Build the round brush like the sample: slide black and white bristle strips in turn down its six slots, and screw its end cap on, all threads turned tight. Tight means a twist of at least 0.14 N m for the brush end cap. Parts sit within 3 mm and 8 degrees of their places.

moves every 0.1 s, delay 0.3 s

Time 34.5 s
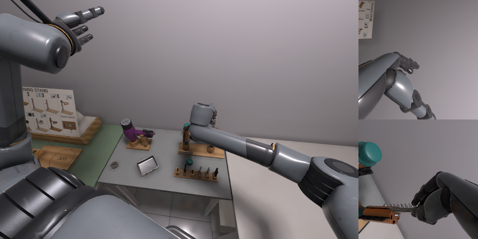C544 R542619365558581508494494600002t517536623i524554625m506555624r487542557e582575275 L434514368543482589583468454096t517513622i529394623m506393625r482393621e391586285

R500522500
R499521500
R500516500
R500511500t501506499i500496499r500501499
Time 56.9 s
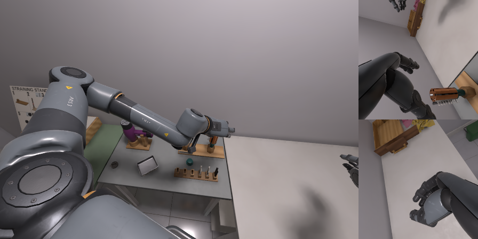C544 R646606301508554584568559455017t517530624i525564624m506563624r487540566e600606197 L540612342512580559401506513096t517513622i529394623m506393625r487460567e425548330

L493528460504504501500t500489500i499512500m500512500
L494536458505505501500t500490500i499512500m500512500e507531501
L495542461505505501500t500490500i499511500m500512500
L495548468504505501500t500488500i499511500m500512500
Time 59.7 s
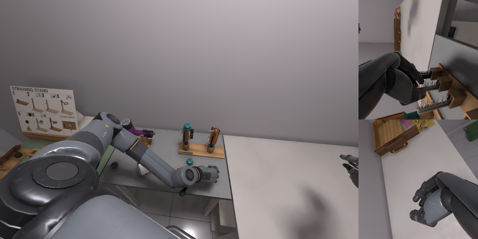C544 R646606301508554584568559455017t517530624i525564624m506563624r487540566e600606197 L538667322521571567405501530007t517465624i525442625m506442624r487459567e434585324

Lt500496499i500503499m500501499
Lt501492497i500504498m500502498r500500498
Lt501490497i500505498r500500497
Lt501490497m500504498
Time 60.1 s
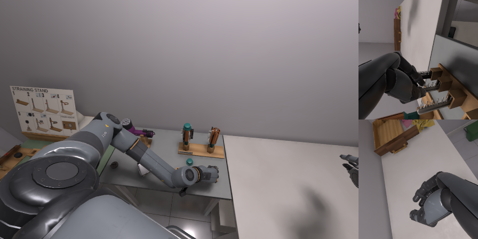C544 R646606301508554584568559455017t517530624i525564624m506563624r487540566e599606197 L538667322522571567405501530003t517465624i524445626m506445625r487459567e434585325

Li500506498r500500497
Lr500500497
Lm500503499
Lr500500497
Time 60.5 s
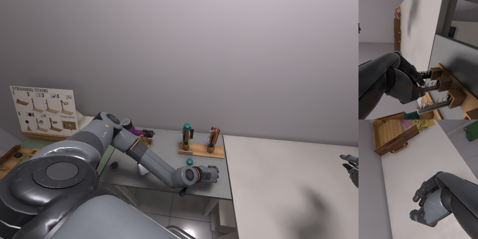C544 R646606301508554584568559455017t517530624i525564624m506563624r487540566e600606197 L538667322521571567405501530002t517463624i524445625m506445624r487459564e434585324

L500498500
L500487500
L500473501500499500500r500499497
L501457504500496500500e496475510
L502445509500492500500e498469512
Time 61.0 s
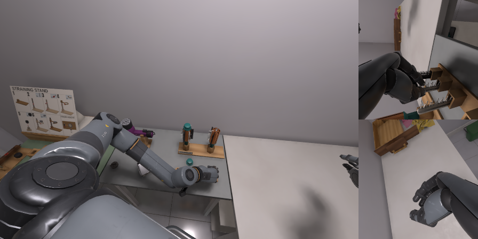C544 R646606301508554584568559455017t517530624i525564624m506563624r487540566e600606197 L538667322521571567405501530002t517463624i524445625m506445624r487459560e434585325

L503441516500488500500e500468511
L506441522500486500500r500499499e504469510
L510441526500485501500e510471510
L513442527500485501500e515471510
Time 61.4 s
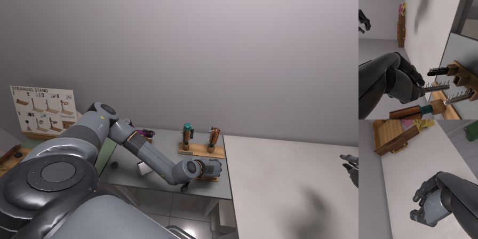C544 R646606301508554584568559455017t517530624i525564624m506563624r487540566e600606197 L539646325516571568402501522001t517463624i524445625m506445625r487458557e432572329

L517443528501485501500e520471510
L520447530501485500500e525476508
L524464536501485500500e530483507
L525484541500487500500
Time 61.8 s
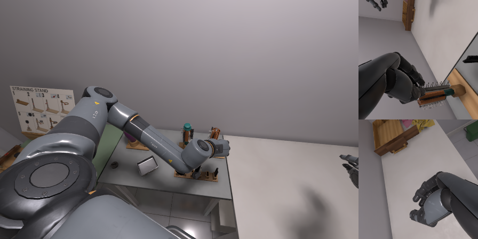C544 R646606301508554584568559455017t517530624i525564624m506563624r487540566e600606197 L542625335503571570400501503001t517463624i524445625m506445625r486457556e436562332

L520501535500491500500
L512511524501495500500
L505510512501498500500
hold
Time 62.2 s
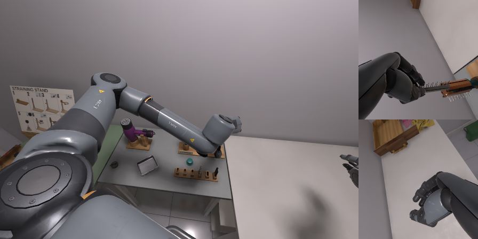C544 R646606301508554584568559455017t517530624i525564624m506563624r487540566e600606197 L551608350488571569402501482001t517463623i524445625m506445625r486457556e447554335

L500500499500500499500
hold
L500501500
L500503502501502498500
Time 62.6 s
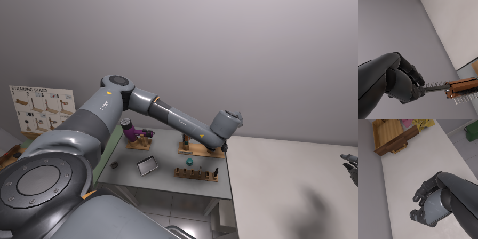C544 R646606301508554584568559455017t517530624i525564624m506563624r487540566e600606197 L554611356484571569403500477001t517463623i524445625m506445625r486457556e451557335

L499506503502503496500
L497506503501502496500
L497505502501502497500t502492498
hold
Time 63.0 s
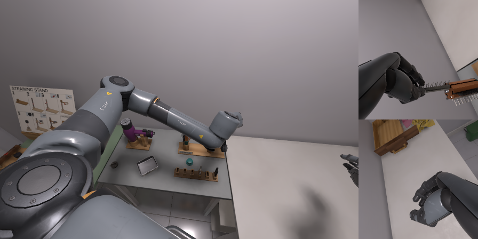C544 R646606301508554584568559455017t517530624i525564624m506563624r487540566e599606197 L554612356487571570402503479001t517463623i524445625m506445625r486457556e449558335

hold
hold
L500501502
L501502503
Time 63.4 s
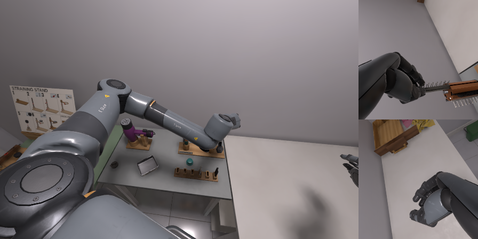C544 R646606301508554584568559455017t517530624i525564624m506563624r487540566e600606197 L554614357491570571402507481001t517463624i524445625m506445625r486457556e448559335

L501503504499500501500
L501504504
L500500499500500500500
hold
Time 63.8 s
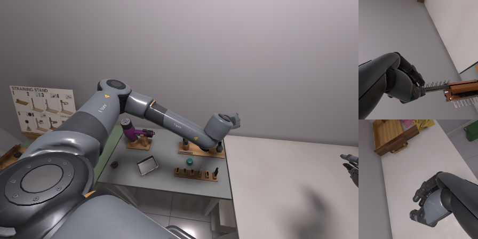C544 R646606301508554584568559455017t517530624i525564624m506563624r487540566e600606197 L554614358491570571402507481001t517463624i524445625m506445625r486457556e448560335

hold
hold
hold
hold
